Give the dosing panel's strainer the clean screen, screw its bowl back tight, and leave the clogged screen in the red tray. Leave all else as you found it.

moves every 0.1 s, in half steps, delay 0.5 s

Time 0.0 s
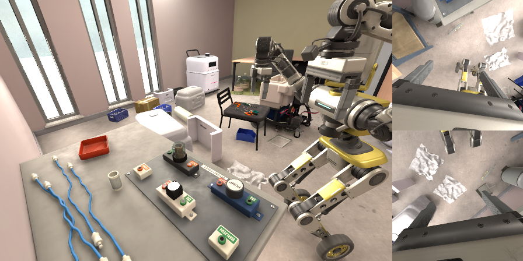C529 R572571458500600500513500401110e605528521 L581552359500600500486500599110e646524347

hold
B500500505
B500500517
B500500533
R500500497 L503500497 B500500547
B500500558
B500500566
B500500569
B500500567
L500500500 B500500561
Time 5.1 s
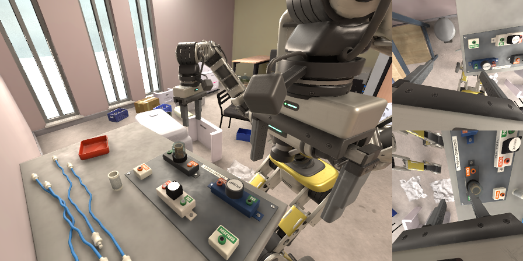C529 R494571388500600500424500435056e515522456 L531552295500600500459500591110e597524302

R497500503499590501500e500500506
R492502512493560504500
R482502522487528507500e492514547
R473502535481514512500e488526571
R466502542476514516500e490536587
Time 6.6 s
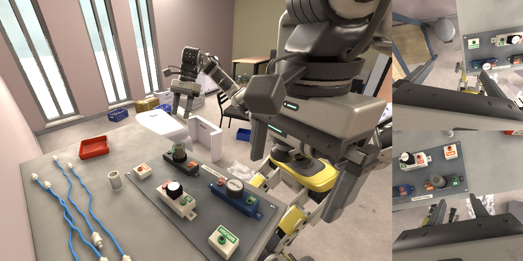C529 R480572406470590469428500570056e513543493 L531552295500600500459500591110e597524302

R469498542486512520500
R477498530491510516500
R488500516495506509500
hold
hold
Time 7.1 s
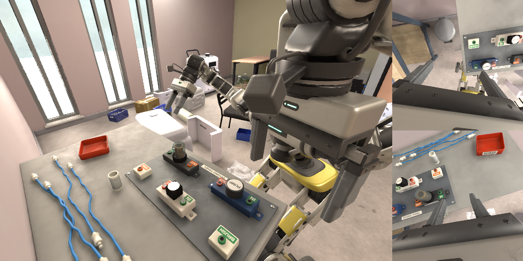C529 R469571420445573458440500580056e518561508 L531552295500600500459500591110e597524302

hold
R500496500 L500496500
R500488500e501488501 L500488500e500488500
R500474500e501474501 L500474500e500472500
R500462500e501462501 L500462500e500462500
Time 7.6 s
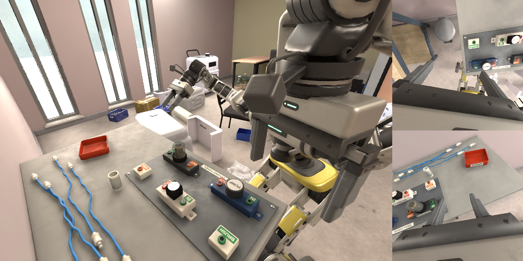C529 R465571425436564458445500583056e520566511 L531552294500600500459500591110e597524302

R500452500e500456500 L500452500e497458503
R500448500e499456499 L500450500e496458504
R500458500e500460500 L500458500e499460501
R500464500e501462501 L500462500e500462500
R500462500e501464501 L500462500e500462500
R500462500e501464501 L500464500e501462499
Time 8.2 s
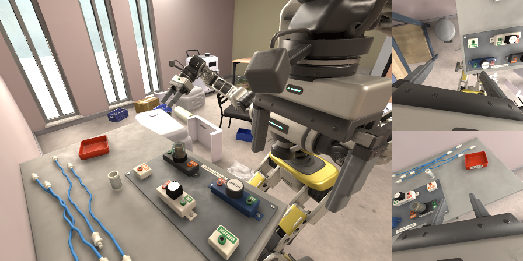C529 R465564425436564458445500583056e520558510 L531545294500600500459500591110e597516303

R500464500e501464501 L500464500e501460499
R500460500e501462501 L500460500e500460500
R500460500e500462500 L500460500e500460500
R500462500e501462501 L499462501e500460500
R500462500e501460501 L500460500e500460500
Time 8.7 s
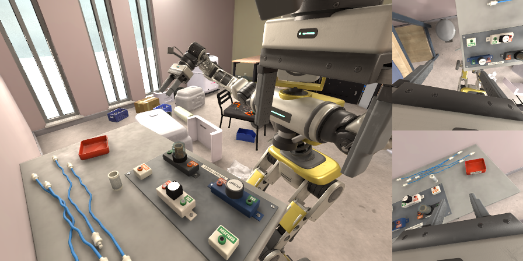C529 R465552425436564458445500583056e520548510 L531533294500600500459500591110e597505303

R500460500e501462501 L500460500e500460500
R500468500e501466501 L500468500e503462497
R500482500e502476504 L500482500e505472494
R500494500
hold
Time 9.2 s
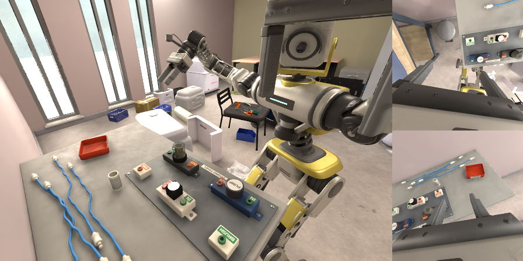C529 R465542425436564458445500583056e520537510 L531522295500600500459500591110e597494303

hold
hold
hold
L504514496497500506460e516512483
L511532488495500511460e540526463
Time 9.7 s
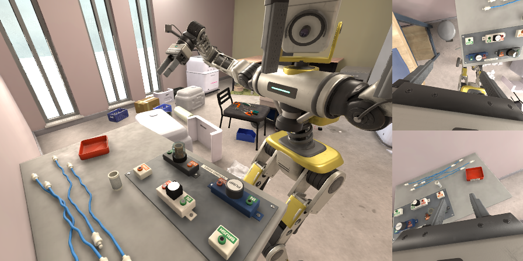C529 R465536425436564458445500583056e520531511 L531517295500600500459500591110e597489302

L523558475492500520463e571542451
L530578468488500527500e593558448
L534590466485500533500e600578446
L534592466484500534500e596600448
L534590466485500533500e585624451
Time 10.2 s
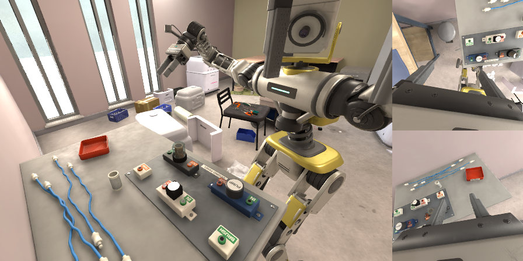C529 R465536425436564458445500583056e520531511 L532520293496600498459500591074e601491298

L533588468485500530500e568650454
L529578472487500526500
L525566477489500523500
L522560480491500522500
L519566482491502522500
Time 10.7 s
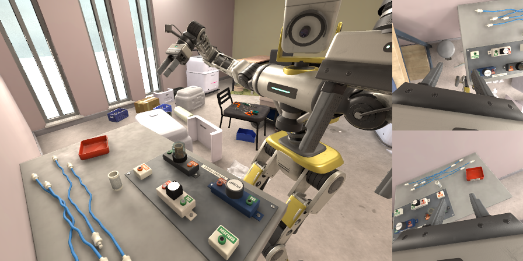C529 R465536425436564458445500583056e520532511 L541544284467593485458500591068e627516284

L518572487491502522500
L511572500491502519500
L486558536496504507500
L464538565500506497500
L458520565503508491500
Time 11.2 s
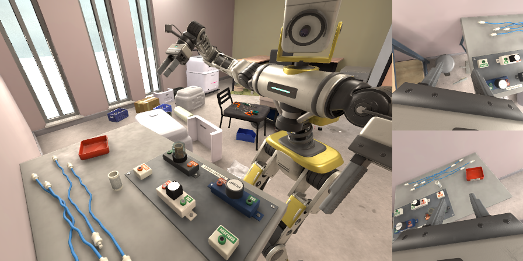C529 R465536425436564458445500583056e520531511 L547562278446581476459499591068e631565281

L464508556504506490500
L466502551505506489500e476406455
L470502546505506489500e475416463
L477502536505502491500e461456477
L480500530504502493500e443504488
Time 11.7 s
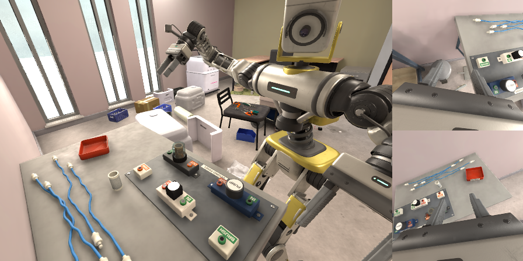C529 R465536425436564458445500583056e520531511 L542575288440577477464500593068e629578285

L478500532504504493500
L478500532504504493500
L476500535503504491500
L462502555502506489500e394518505
L449504578504508484500e366504514
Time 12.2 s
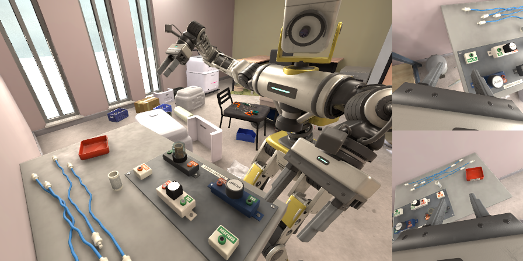C529 R465536425436564458445500583056e520531511 L535576300446582481467500595068e619564277

L440502590505510483500e358498528
L441502592505510480500e364490540
L441502592505510480500e380474543
L441502592505510480500e395466547
L442502591507510481500e407464552
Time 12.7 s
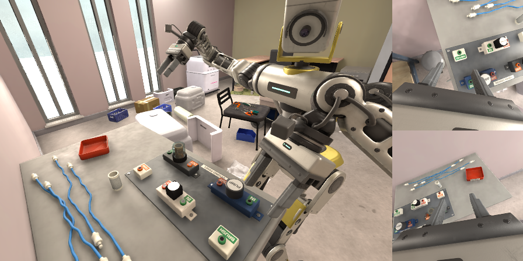C529 R465536425436564458445500583056e520531511 L526577314454588487473500596068e592569279

L442502591505510483500e415456558
L441502592504510481500e424442558
L441500592504510481500e431430562
L440502590505510480500e438424566
L440500590505510480500e446426578
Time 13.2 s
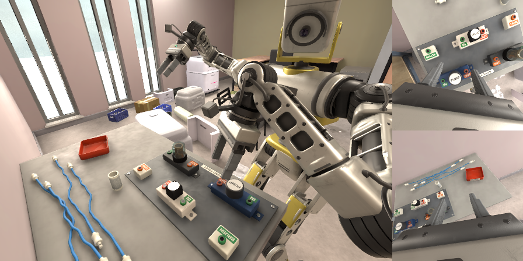C529 R465536425436564458445500583056e520531511 L509577339471595494481501598068e560562291

L442500588505510483500e450442588
L445500582504510484500e454464599
L457500564502508489500
L470502543503504491500
L485500522
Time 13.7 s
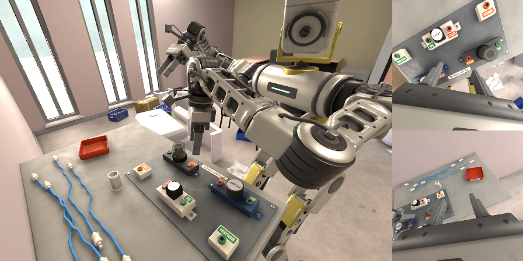C529 R465536425436564458445500583056e520532511 L493578363490599498491501600068e542544310

L496500507503502500500
hold
hold
hold
hold
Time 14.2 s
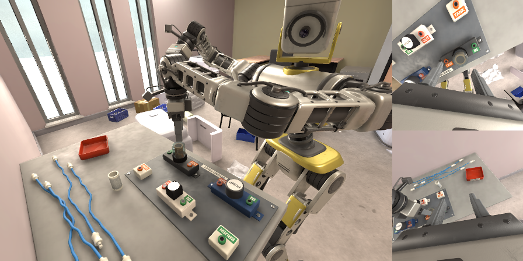C529 R465536425436564458445500583056e520531511 L484578378500600499496501600068e534539329

hold
L497512500
L496524502
L493542502
L492554500
L494562500
L497560500
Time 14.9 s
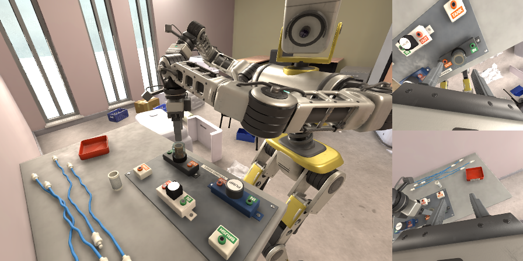C529 R465536425436564458445500583056e520531511 L483578378500600500497500600068e534539329

L500546500
L500530500
L500516500
hold
hold
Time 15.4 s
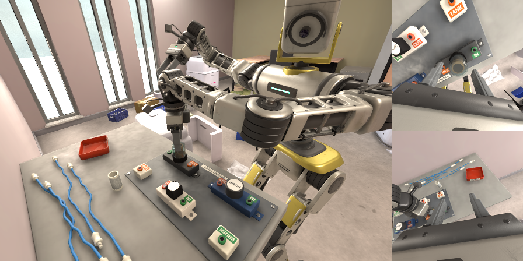C529 R465536425436564458445500583056e520531511 L482591379500600500497500600068e533547329

hold
L500500500500500500460
L500500500500500500460
L500500500500500500460
L500500497500500500490
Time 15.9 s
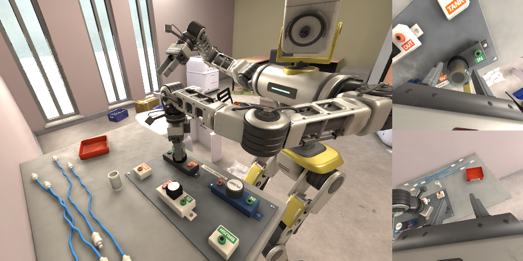C529 R465536425436564458445500583056e520531511 L482597379500600500497500600068e534550328

L500500497500474500490
L500500497500430500490e497498503
L500498497500398500500
L500498497500388500500
L500498497500386500500e499502501
L500498497500388500500
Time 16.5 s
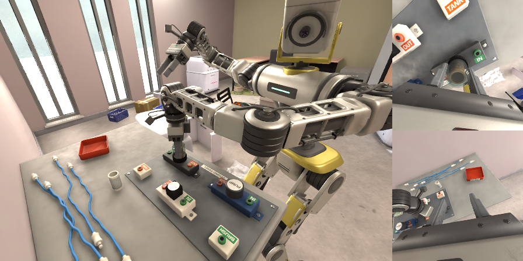C529 R465536425436564458445500583056e520531511 L482597379500600500495500600047e534550329

L500498497501388499500e499502501
L500498497501386499500
L500498497500386500500
L500498497500388500500e501502499
L500500497500412500500
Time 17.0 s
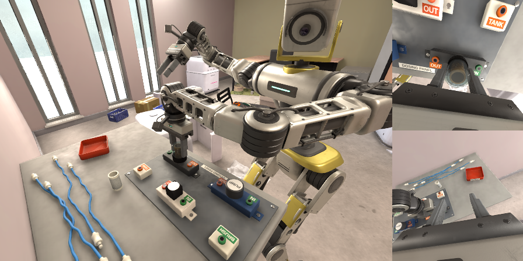C529 R465536425436564458445500583056e520531511 L482597379500600500416500555047e534551329

L500500497500456500500
hold
hold
L500500497501500501511
hold
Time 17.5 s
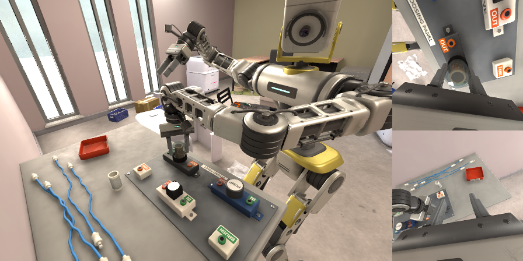C529 R465536425436564458445500583056e520531511 L482597379500600500409500458047e533551330

hold
L501500501
L501500501500506500500
L500500500499546499500
L500500500499588499500
